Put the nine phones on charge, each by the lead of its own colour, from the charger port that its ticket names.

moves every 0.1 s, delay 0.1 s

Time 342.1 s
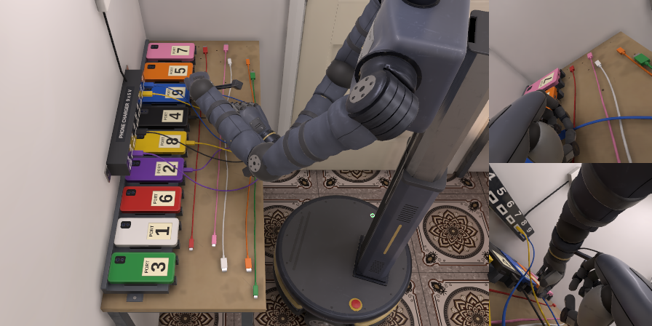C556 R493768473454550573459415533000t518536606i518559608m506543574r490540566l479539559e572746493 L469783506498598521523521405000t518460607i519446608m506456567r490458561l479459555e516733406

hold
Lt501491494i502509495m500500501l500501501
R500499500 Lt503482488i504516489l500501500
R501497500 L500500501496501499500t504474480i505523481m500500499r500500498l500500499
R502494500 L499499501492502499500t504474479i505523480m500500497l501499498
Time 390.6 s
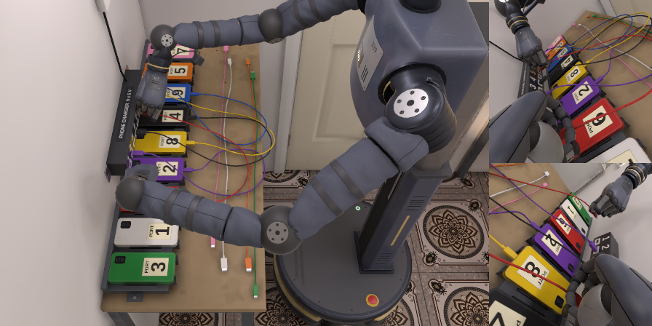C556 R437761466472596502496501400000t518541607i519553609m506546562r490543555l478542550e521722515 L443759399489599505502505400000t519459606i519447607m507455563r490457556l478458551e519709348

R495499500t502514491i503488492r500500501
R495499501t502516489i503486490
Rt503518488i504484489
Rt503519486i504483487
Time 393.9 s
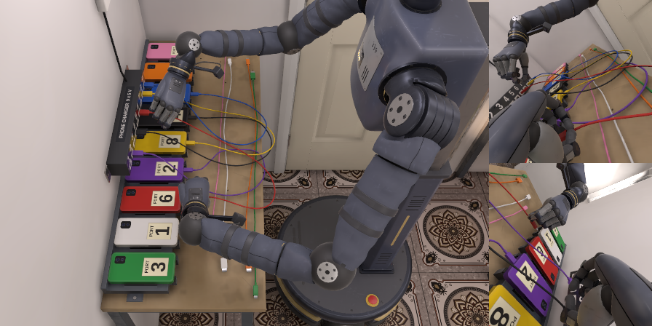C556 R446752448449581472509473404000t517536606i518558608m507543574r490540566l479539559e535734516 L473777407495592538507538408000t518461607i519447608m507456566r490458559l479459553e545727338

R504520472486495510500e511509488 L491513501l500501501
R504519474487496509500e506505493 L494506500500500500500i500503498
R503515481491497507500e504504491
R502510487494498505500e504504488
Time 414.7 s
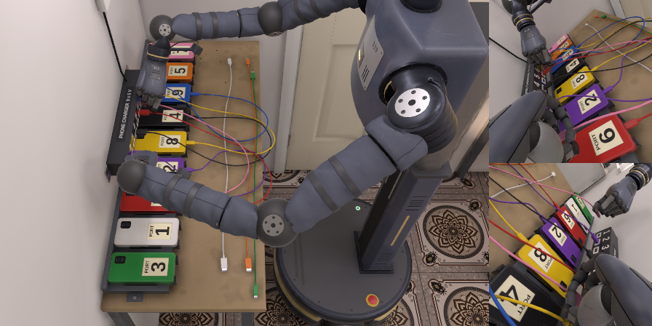C556 R435761475470595500500500400000t518541607i519553608m507545563r490543555l478542550e521720520 L443757407493600504507505400000t518459607i519447608m507454563r489457555l478458551e517709352

R492498500500500504500
R490498501
R488498500
R490500500
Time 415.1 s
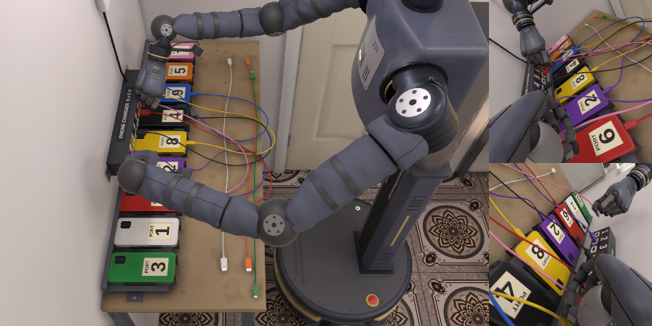C556 R434760475466594500500500400000t518541606i519553607m507545563r490543555l478542550e521720520 L443756407493600504507505400000t518459607i519447608m507454563r489457555l478458551e517709352

R489500501t503521485i504481486
R489500501
hold
hold
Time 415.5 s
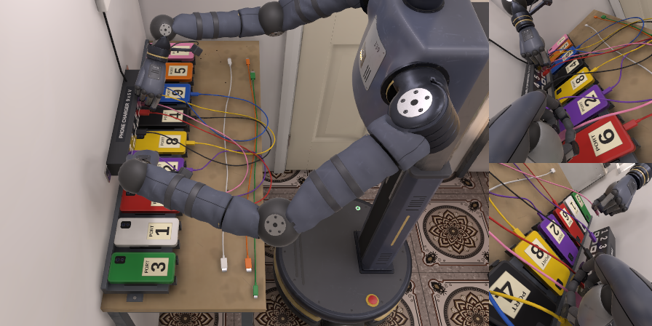C556 R434760475466594500500500400000t518541606i520553607m507545563r490543555l478542550e521720520 L443756407493600504507505400000t518459607i519447608m507454563r489457555l478458551e517709352

R493500501t502519487i503483488m500499501r500500501l500500501
R496500501t501510493i501491494m500499505r500497503l501498502
R499501501t500499498i500501499m499500507r500496506l501498504
R502501501t499495500i498505500m499499509r500498509l501498505 L499501501
R504499501i496506501m500499507l500499504 L504499504501498501500
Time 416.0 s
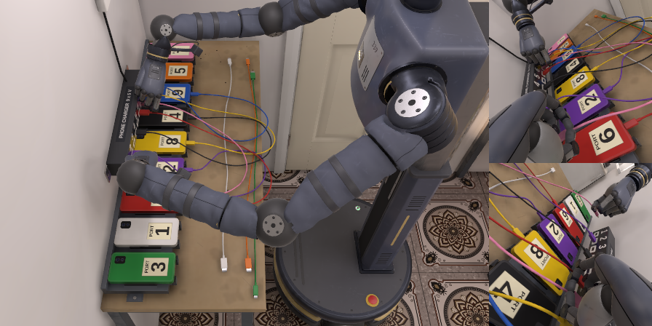C556 R434760475466594500500500400000t519540606i522554607m507544567r490540559l479540553e522720521 L443757407493600504507505400000t518459607i519447608m507454563r489457555l478458551e517709352

R506497501t498495501 L510498508502495501500
R510492500t499498501i499501501l500500502 L517497514504491501500
R515487500r500500501 L523495520505488501500
R523484500500501500500t500501500i500499500l500500502 L527494523506486501500e521511481
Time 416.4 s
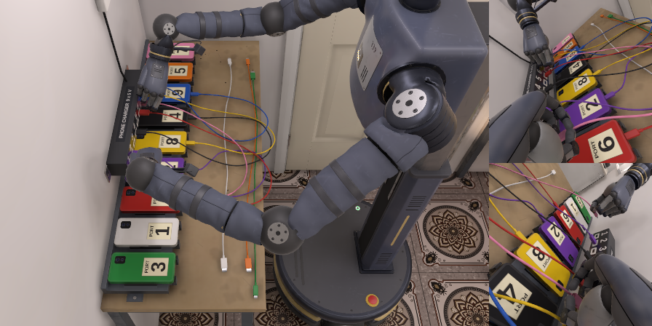C556 R436759475466594500500500400001t517535606i518559608m507543574r490540565l478539557e523721523 L446756411491599507515508401000t518459607i519447608m507454563r489457555l478458551e521712348

R530486500499503499500 L528495525507485501500
R531490500498507498500l501500502 L529495526507485501500
R530495499498512497500e524515510 L529494526507485502500
R527498498497515497500 L528495525507484502500t501488492i502511493
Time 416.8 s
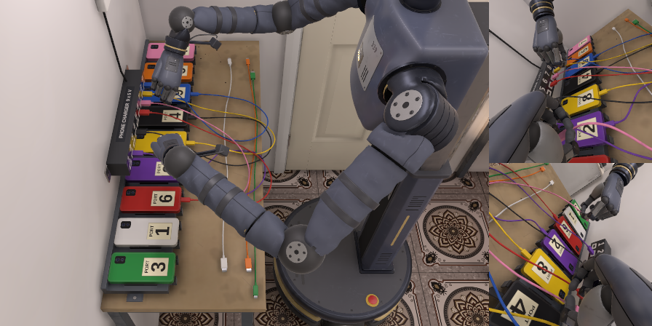C556 R448753475467594501494499400000t517536606i518558608m507543574r490540566l478539559e531726530 L458754422487598514536517408000t518459607i519447608m507454563r489457555l478458551e530717341

R524500498497517496500 L528495525507485501500t501489493
R522500498497517496500 L527495525506486501500t501487491i502512492
R521501498497517496500 L525495523506487501500t501485490i502514491
R522501498497518496500 L519496517505489501500i502513491
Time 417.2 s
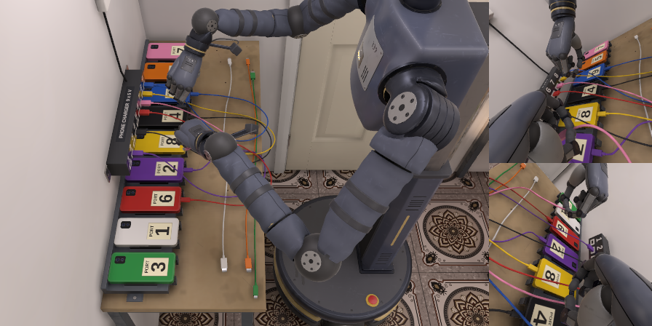C556 R459752474472596505470496405000t517536606i518558608m507543574r490540566l479539560e542732532 L470751433481596520554527421000t518459607i520447608m507454563r489457555l478458551e539725342

R522500498497518496500 L512498511503493500500t502485490i503514491
R522500498497518496500 L505499505501497500500t501489493i502510494
R522501498497517496500 L501500501500499500500
R522501498497517496500
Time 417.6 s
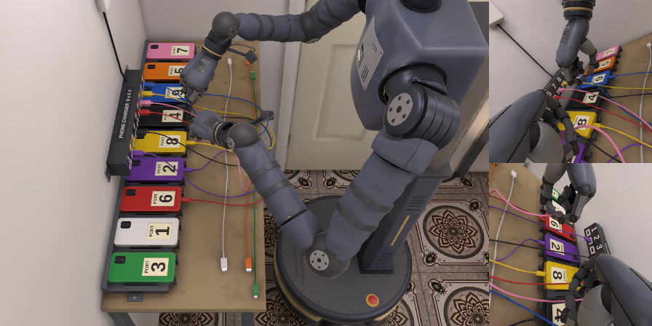C556 R469752474479598506445494417000t517536606i518558608m507543574r490540566l479539560e551737532 L476750439478595522563531429000t518459607i519447608m507454563r489457555l478458551e544731345

R522500498497518496500e520513488
R522500498497518496500
R523501498497517496500
R522501498497517496500
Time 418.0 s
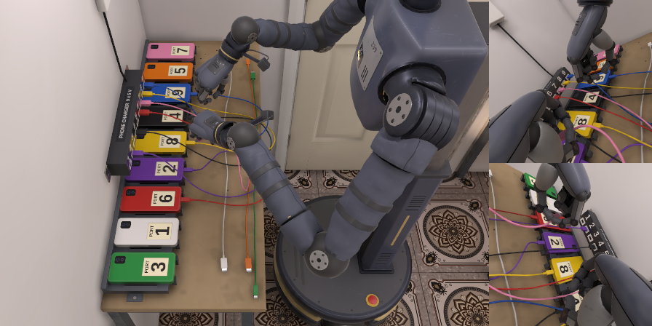C556 R479753473487599506424494435000t517536606i518558608m507543574r490540566l479539560e560742528 L476750439478595522563531429000t518459607i519447608m507454563r489457555l478458551e544731346

R522500498497518496500
R522500498498518496500
R522501499498517496500
R521501499497516496500
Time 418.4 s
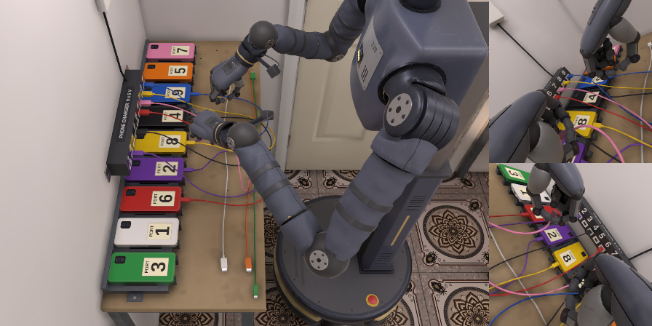C556 R489753472494600504409496458000t517536606i518558608m507543574r490540566l479539560e569746522 L476750439478595522563531429000t518459607i519447608m507454563r489457555l478458551e544731346

R520500498497515497500
R515500499499512497500
R510500499499508498500
hold
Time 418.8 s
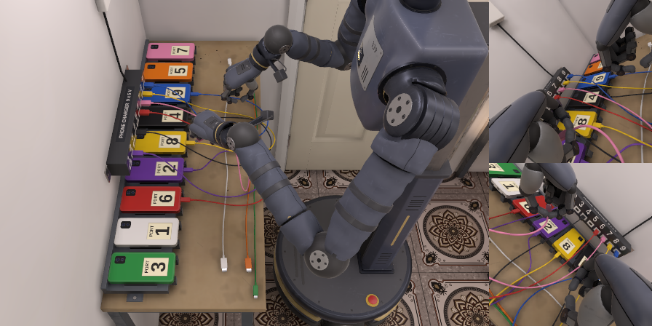C556 R498753472499600501402499479000t517536606i518558608m507543574r490540566l479539560e576749516 L476750439478595522563531429000t518459607i519447608m507454563r489457555l478458551e544731346

R501500500
hold
hold
hold
B502500494
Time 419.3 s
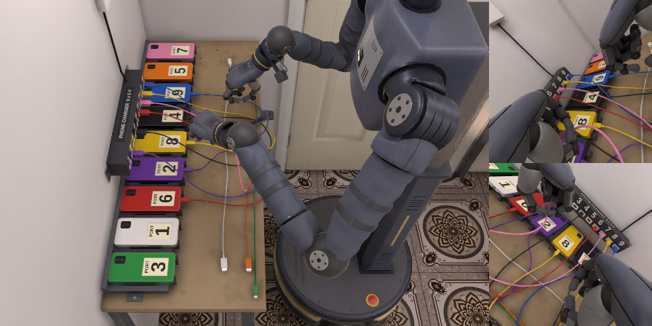C556 R499753471500600500402500482000t517536606i518558608m507543574r490540566l479539560e577749515 L476750439478595522563531429000t518459607i519447608m507454563r489457555l478458551e544731346

B505500483
B509500470
R499501502 L499500502 B513500458
B516499448
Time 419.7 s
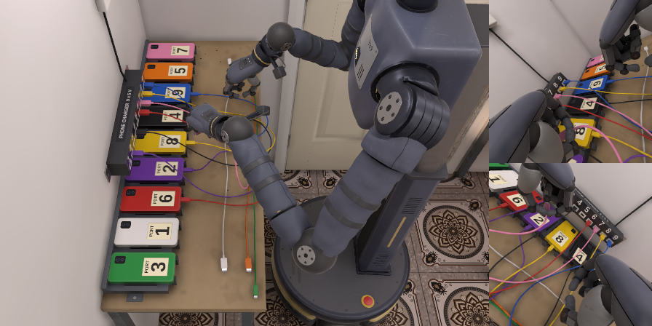C556 R499753478500600500401500488000t517536606i518558608m507543574r490540566l479539560e579749516 L474750446479595524558531425000t518459607i519447608m507454563r489457555l478458551e538731348

L499500502 B519499439
B521499434
R500500501500501500500 B522499429
B523498425
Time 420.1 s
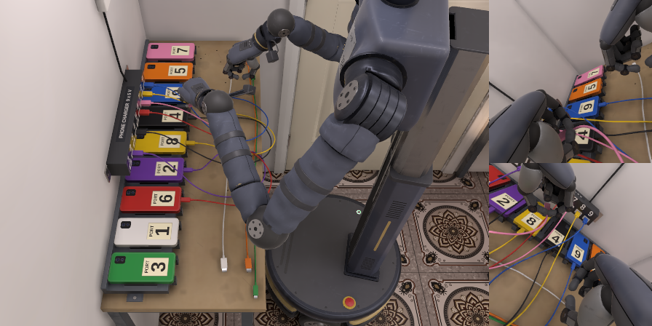C556 R499753497500600500400500507000t517536606i518558608m507543574r490540566l479539560e584749519 L468750471484595527543531415000t518459607i519447608m507454563r489457555l478458551e514731362

B524498423
B524498426
B522498430
B520499435
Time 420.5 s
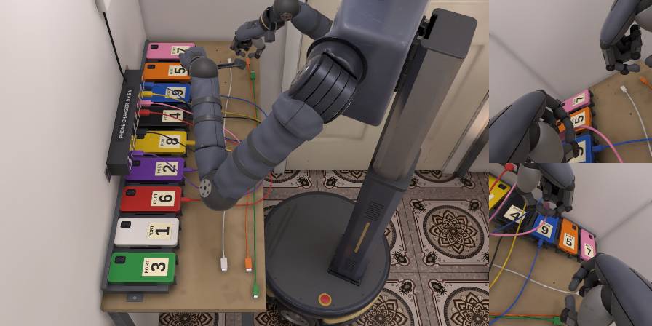C556 R504753520500600500405500531000t517536606i518558608m507543574r490540566l479539560e593749521 L469750502491595530522531408000t518459607i519447608m507454563r489457555l478458551e488731385

B518499442
B516499449
B513499459
R500500499 B509499471
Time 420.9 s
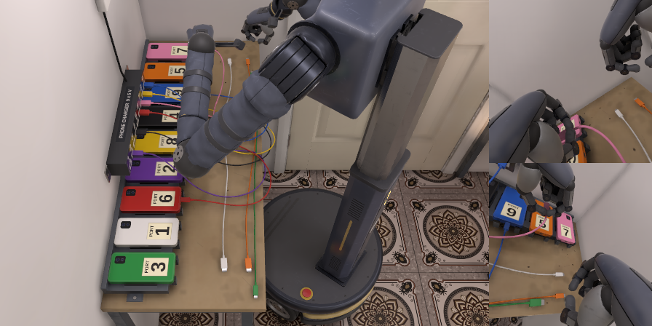C556 R512753536500600500412500547000t517536606i518558608m507543574r490540566l479539560e599749522 L473750524496595531506531405000t518459607i519447608m507454563r489457555l478458551e471731407

B505500483
R500499497500499500500 L500499497
hold
hold
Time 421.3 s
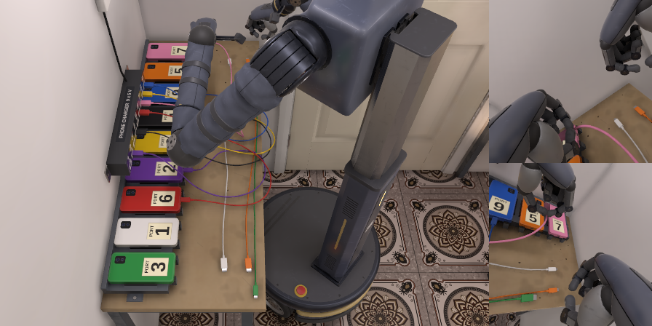C556 R514753539500600500413500550000t517536606i518558608m507543574r490540566l479539560e601749522 L475750529497595531502531405000t518459607i519447608m507454563r489457555l478458551e467731414

hold
hold
hold
hold
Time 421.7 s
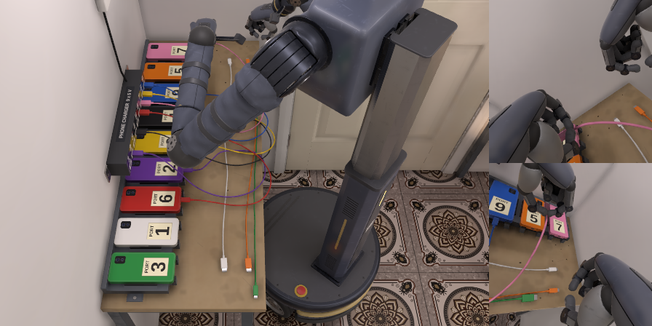C556 R514753539500600500413500550000t517536606i518558608m507543574r490540566l479539560e601749522 L475750529497595531502531405000t518459607i519447608m507454563r489457555l478458551e467731414

hold
hold
hold
hold
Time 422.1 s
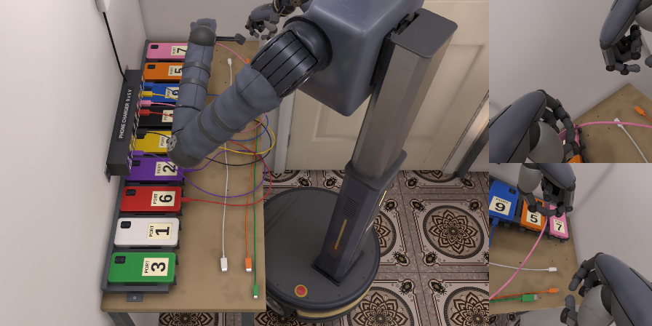C556 R514753539500600500413500550000t517536606i518558608m507543574r490540566l479539560e601749522 L475750529497595531502531405000t518459607i519447608m507454563r489457555l478458551e467731414

hold
hold
hold
hold
Re504496517
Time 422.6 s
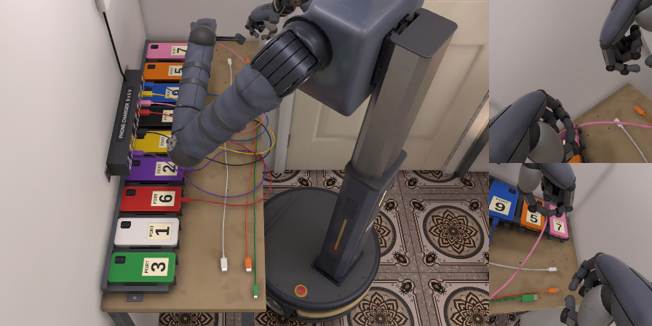C556 R514753539500600500413500550000t517536606i518558608m507543574r490540566l479539560e601749522 L475750529497595531502531405000t518459607i519447608m507454563r489457555l478458551e467731414

Re509489538
Re510483547
R500500500e508480547
Re505477546
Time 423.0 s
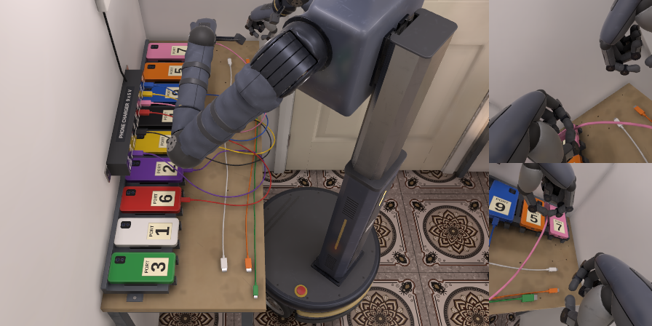C556 R514753539500600500413500550000t517536606i518558608m507543574r490540566l479539560e604745535 L475750529497595531502531405000t518459607i519447608m507454563r489457555l478458551e467731414

Re503475544
Re500474540
Re498472537
Re497471535
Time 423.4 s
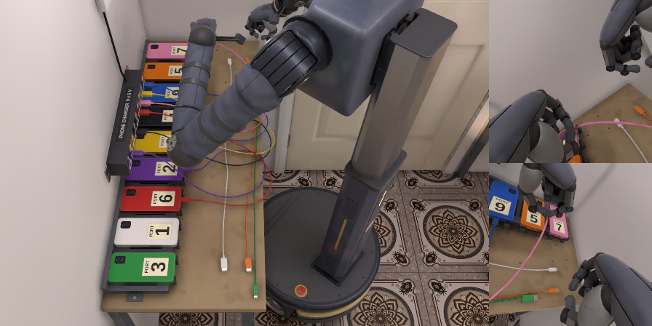C556 R514753539500600500413500550000t517536606i518558608m507543574r490540566l479539560e605734554 L475750529497595531502531405000t518459607i519447608m507454563r489457555l478458551e467731414

Re495471532
Re493471529
R500500500500500500500
hold
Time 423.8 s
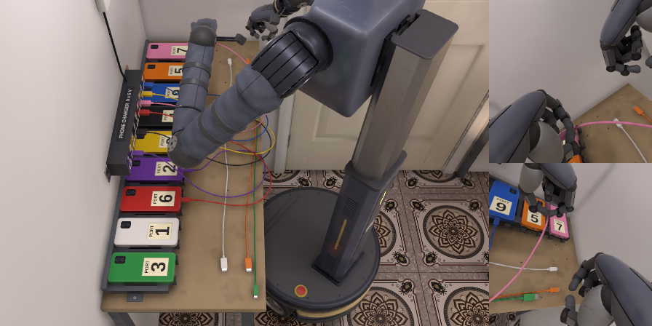C556 R514753538500600500413500550000t517536606i518558608m507543574r490540566l479539560e604725564 L476750528497595531502531405000t518459607i519447608m507454563r489457555l478458551e467731414

hold
hold
L501500500
R500500501
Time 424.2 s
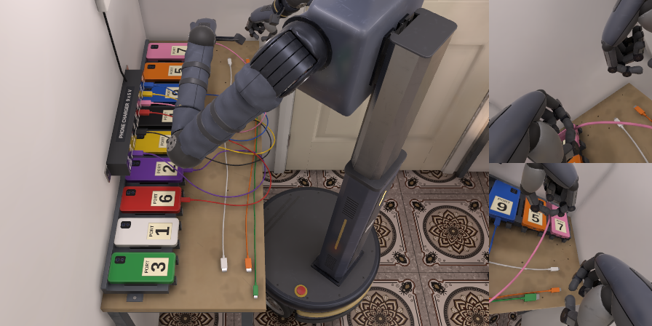C556 R514754538500600500413500550000t517536606i518558608m507543574r490540566l479539560e604725564 L475750529497595531502531405000t518459607i519447608m507454563r489457555l478458551e467731414

hold
hold
hold
R501501497502501501500 L500504505
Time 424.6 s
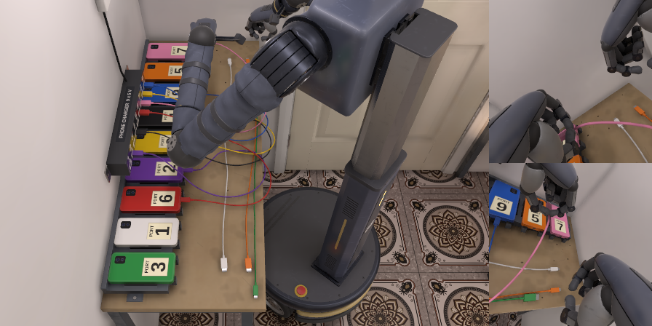C556 R514754538500600499413500550000t517536606i518558608m507543574r490540566l479539560e604725564 L475750529497595531502531405000t518459607i519447608m507454563r489457555l478458551e467731414

R501503494505503503500 L500510511t501491495i502508495
R500507489508505505500 L500517520t500493496i501506496
R500509485511507507500 L500523527t500494497i500505497
R500509483513509509500 L500528531t499495497m500501501r500501501
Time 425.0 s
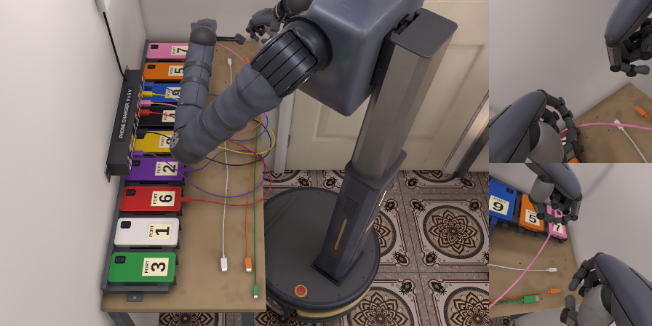C556 R514755536496600507416493553000t517536606i518558608m507543574r490540566l479539560e604729561 L475754534498595531502531405000t519459607i521447609m507454563r489457555l478458551e468733418

R501510482513509509500 L500530532i500505497m500501502r500501502l501500501
R500510482514509509500e494518476 L499531531
R500510482514509510500 L497532528l501501501
R500511482514509510500 L495532522m500500501r500500501l500501501
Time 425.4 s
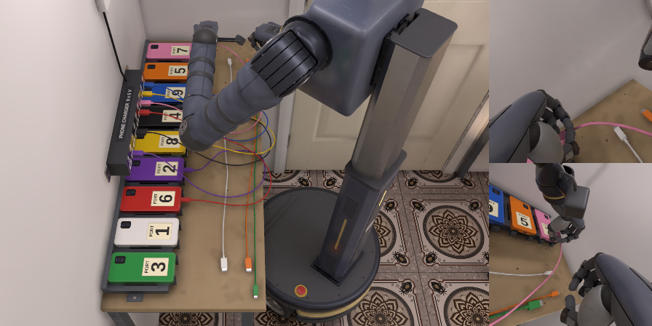C556 R514760529485595527426471560000t517536606i518558608m507543574r490540566l479539560e602737550 L475767548498595531502531405000t517459607i519446609m507455564r490458557l478458552e473735430

R499511482514509509500e497518467 L494530516
R499510482514509509500e502518459 L491523510m500500501
R499510482514508509500e506517455 L490516505500499501500t501496498i501504498m500500501l501500501
R498511483514508509500e503514457 L492509501m500500502r500501501
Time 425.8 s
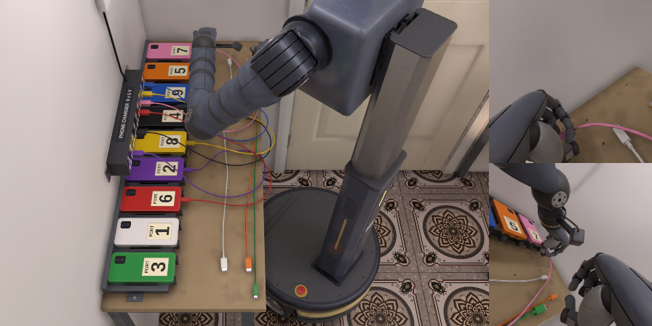C556 R513764522478584549440449561000t517536606i518558608m507543574r490540566l479539560e601745535 L472780555498595531502531405000t517459607i519446609m507456565r490458558l478459553e475735438

R494510484513508509500e495510460 L495504500r500501502l501500501
R482507488512508508500e481507468 L496502500
R469505492510507507500 Ll500500501
R459503496509505506500 Lm500501501
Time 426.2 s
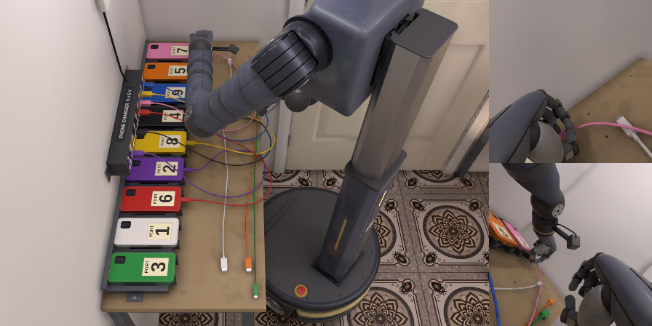C556 R509768516475570567455430556000t517536606i518558608m507543574r490540566l479539560e598750518 L469783556496595531503531405000t518460607i519446609m507456567r490458560l479460554e475734439

R455502498507504505500 L500500500
R464501499505503503500
R477500499503502502500
R490500500
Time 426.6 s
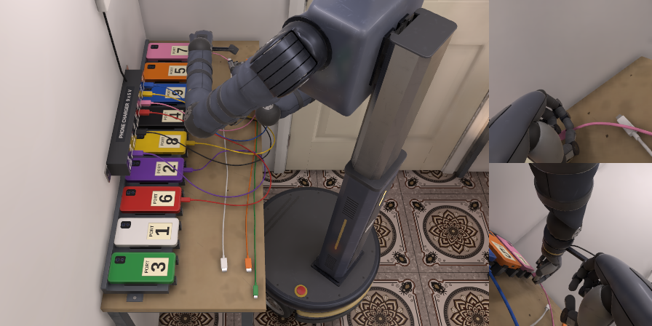C556 R492768515475559576464421550000t517536606i518558608m507543574r490540566l479539560e580750509 L469783556497595531503531405000t518460607i519446609m507457568r490459560l478460554e475734439

hold
hold
R500500500500500500500
R500500500
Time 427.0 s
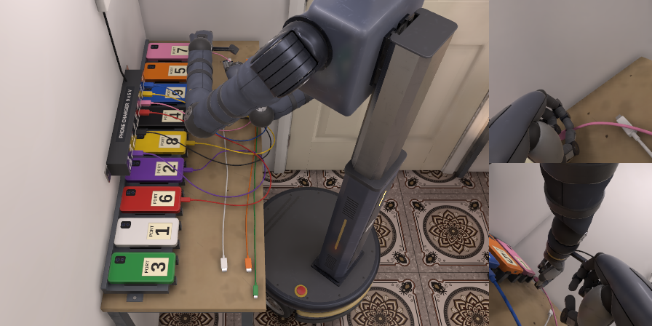C556 R489768515475558577465420549000t517536606i518558608m507543574r490540566l479539560e578750508 L469783556496595531503531405000t518460607i519446609m507457568r490459560l478460554e475734439

Lt501495497i501505497r500500501
Lt501491495i501509495
Lt502486491i503513491m500499499r500500499l501500499
Lt502485490i503514490m500500497r500499497l501499498
hold
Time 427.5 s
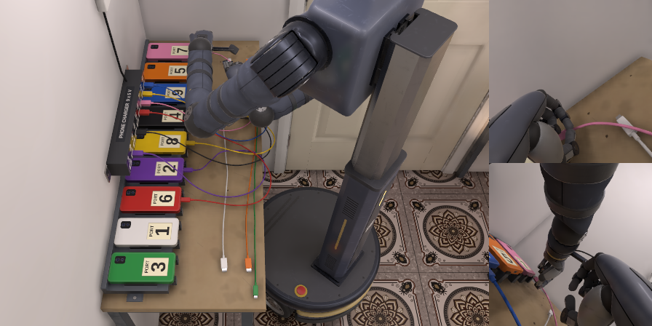C556 R489768515475558577465420549000t517536606i518558608m507543574r490540566l479539560e578750508 L469783556497595531503531405000t518459607i519447609m507456568r490459560l478460554e475734439

L500500500497500499500t502485490m500500497r500499497l500499498
L500500500493499499500
L499499501488499499500m500499498l500500499
L499499501484498499500
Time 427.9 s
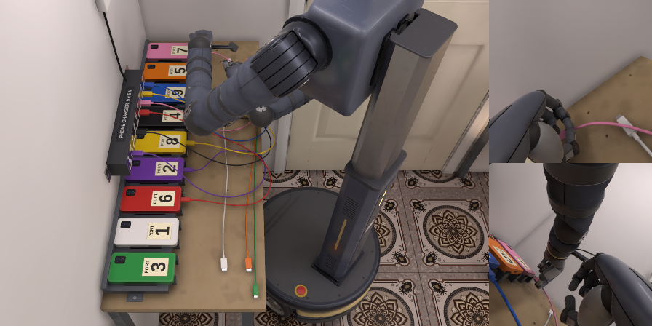C556 R489768515475558577465420549000t517536606i518558608m507543574r490540566l479539560e578750508 L469783556497597526503526404000t518459607i519447609m507456564r490457557l478458552e475734441

L499499502483498499500t502483489i503515489
L499499501484498499500
L499499501487499499500t502485490i503514490
L499499500491499499500r500499499
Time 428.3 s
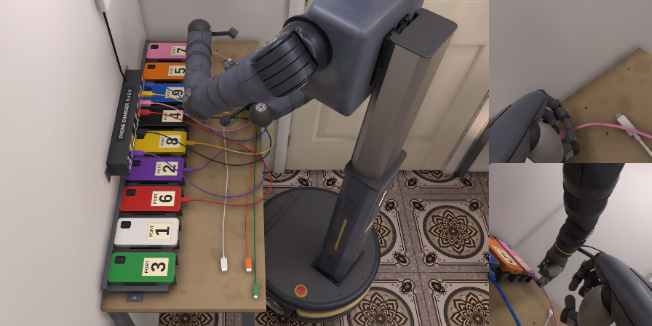C556 R489768515475558577465420549000t517536606i518558608m507543574r490540566l479539560e578750508 L469783555499600502506502400000t518459607i519447609m507455563r490457556l478458551e473729451

L499499500495499500500
hold
hold
hold
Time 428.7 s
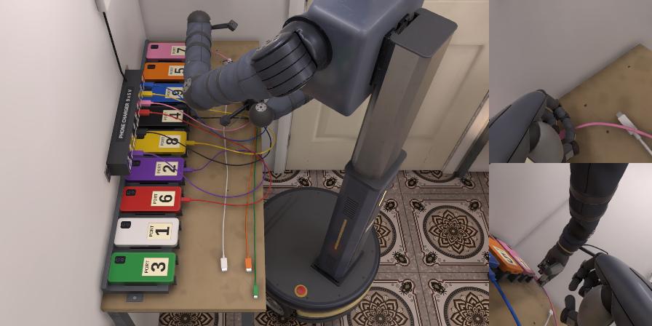C556 R489768515475558577465420549000t517536606i518558608m507543574r490540566l479539560e578750508 L469783555499600493507493401000t518459607i519447609m507455563r490457556l478458551e474726455

L500501500497500499500
L499501500494501498500
L498501501490501498500
L498501501488500497500
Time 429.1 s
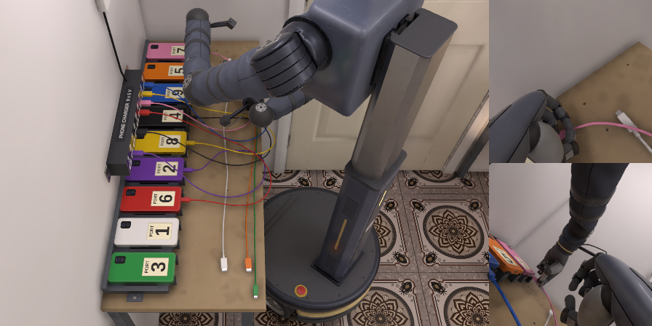C556 R489768515475558577465420549000t517536606i518558608m507543574r490540566l479539560e578750508 L468783555501599487507487401000t518459607i519447608m507455563r490457556l478458551e474725457

L499501501490500497500
L499501500492500498500e500487515
hold
L499499500499500500500
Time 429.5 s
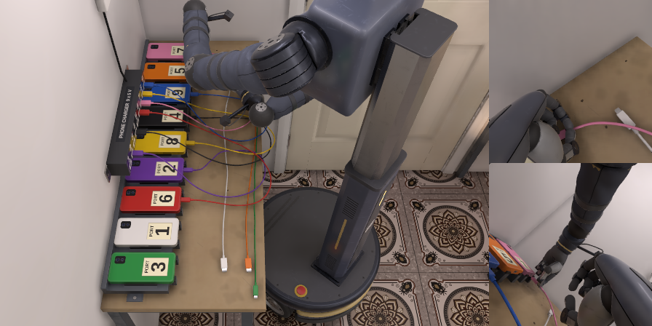C556 R489768515475558577465420549000t517536606i518558608m507543574r490540566l479539560e578750508 L468784554504596473506473404000t518459607i519447608m507455563r490457556l478458551e475719466

hold
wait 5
L500499500
L499499500
L497499500
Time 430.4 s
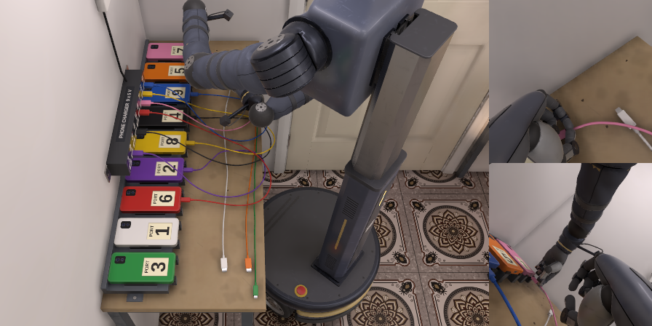C556 R489768515475558577465420549000t517536606i518558608m507543574r490540566l479539560e578750508 L468784554504596473506472404000t518459607i519447608m507455563r490457556l478458551e474718466

L495499500
L496499500
L496500500t502484488i503515489
L496500499t503481486i504518487
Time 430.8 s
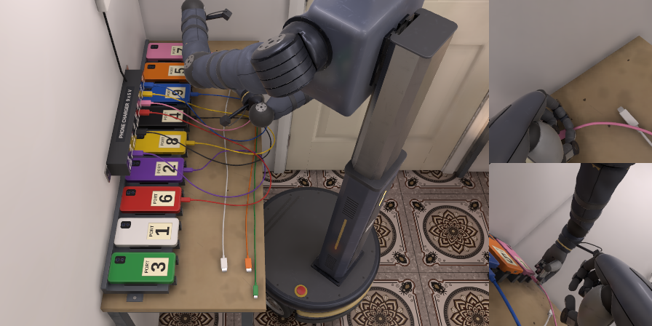C556 R489768515475558577465420549000t517536606i518558608m507543574r490540566l479539560e578750508 L467783555505596473506472404000t518459607i519447608m507455563r490457556l478458551e474718467

Lt504478483i505520484
L496500499t504476481i505522482
Lt505474478i506524479
Lt505472475i507526476
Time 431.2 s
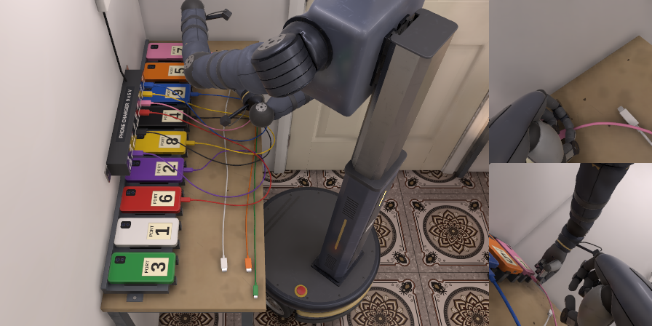C556 R489768515475558577465420549000t517536606i518558608m507543574r490540566l479539560e578750508 L467783554504596473505472404000t518459607i519447608m507455563r490457556l478458551e474718467

hold
Lt505472476i507525477
L496501500497500500500
L495501501494500500500i507526477e502486515
L494500502493500500500e503482518
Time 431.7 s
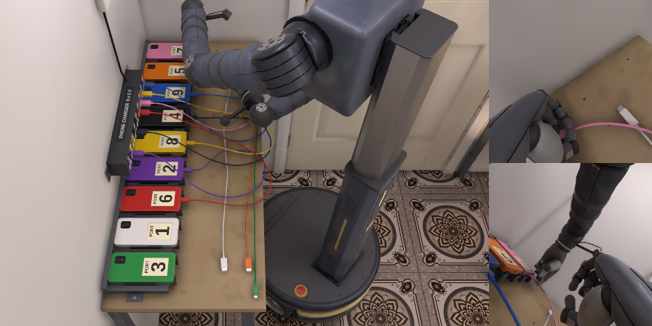C556 R489768515475558577466420549000t517536606i518558608m507543574r490540566l479539560e578750508 L467783554505596471505471404000t518458607i519447608m507455563r490457556l478458551e474717468

L492500501493500501500e504484517
L490500500e502489511
L488500499e498492505
L487501498500499500500e496494501
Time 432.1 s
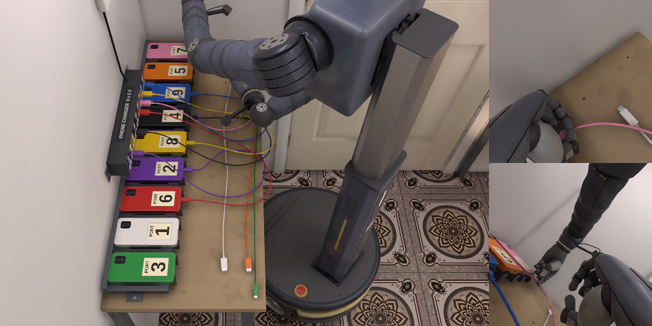C556 R490768515475558577466420549000t517536606i518558608m507543574r490540566l479539560e578750508 L467783555504593463505463407000t518458607i519447608m507455563r490457556l478458551e476711474

L486501498e496495501
L486501498
hold
R497501500
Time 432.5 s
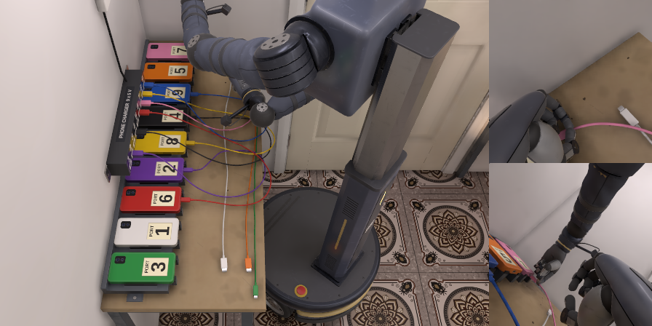C556 R490768515475558577466420549000t517536606i518558608m507543574r490540566l479539560e578750508 L466783555505593463505463407000t518458607i519447608m507455563r490457556l478458551e476710475

hold
hold
L487502498
L489502498
